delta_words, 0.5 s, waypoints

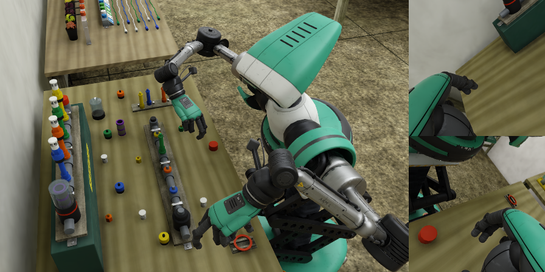R -42 892 1028, 2 100 -3, 69 -4 -72, 51, tips 15 13 124, 24 80 125, 6 79 125, -10 41 65, -22 40 59. L 38 728 494, 0 100 0, 96 0 27, 96, tips 15 12 123, 24 -105 124, 6 -106 125, -10 -40 66, -21 -39 59. Base. Camera 1001, 0 67 75, 100 1 0

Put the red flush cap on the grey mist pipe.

R right 69 down 62 away 26 tipaway 1 ccw 12 open 1t500500500i499500499m500500500r500499501l500499501 L down 1t500500500i499500500m500500500r500500500l500500500 B500500500
